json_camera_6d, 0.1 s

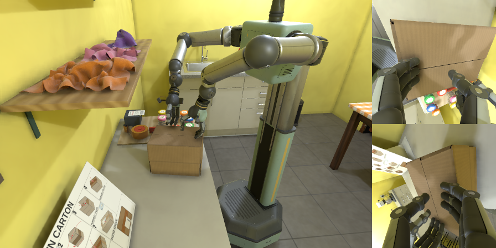R -85 -14 1119, -12 98 -17, 26 20 95, 23, tips 0 -19 145, 23 22 147, 0 22 147, -23 21 147. L 21 35 1064, -32 79 52, -93 -36 -3, 60, tips 0 39 145, 23 -37 146, 0 -38 146, -23 -38 146. Base. Camera 786, -1 -87 -50
{"right": {"position": [-0.085, -0.014, 1.119], "rotation": [-0.959, -0.071, 0.275, 0.257, 0.196, 0.946], "gripper": 0.023, "thumb": [0.000, -0.019, 0.145], "index": [0.023, 0.022, 0.147], "middle": [0.000, 0.022, 0.147], "ring": [-0.023, 0.021, 0.147]}, "left": {"position": [0.021, 0.035, 1.064], "rotation": [-0.162, 0.499, -0.851, -0.932, -0.361, -0.035], "gripper": 0.060, "thumb": [0.000, 0.039, 0.145], "index": [0.023, -0.037, 0.146], "middle": [0.000, -0.038, 0.146], "ring": [-0.023, -0.038, 0.146]}, "base": [0.000, 0.000, 0.000]}

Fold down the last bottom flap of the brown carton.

{"right": {"position": [-0.100, -0.033, 1.144], "rotation": [-0.848, -0.066, 0.526, 0.513, 0.147, 0.846], "gripper": 0.040, "thumb": [0.000, -0.031, 0.145], "index": [0.023, 0.029, 0.146], "middle": [0.000, 0.030, 0.146], "ring": [-0.023, 0.029, 0.147]}, "left": {"position": [0.020, 0.040, 1.067], "rotation": [-0.161, 0.499, -0.852, -0.929, -0.368, -0.040], "gripper": 0.066, "thumb": [0.000, 0.040, 0.146], "index": [0.023, -0.041, 0.147], "middle": [0.000, -0.044, 0.147], "ring": [-0.023, -0.038, 0.147]}, "base": [0.000, 0.000, 0.000]}
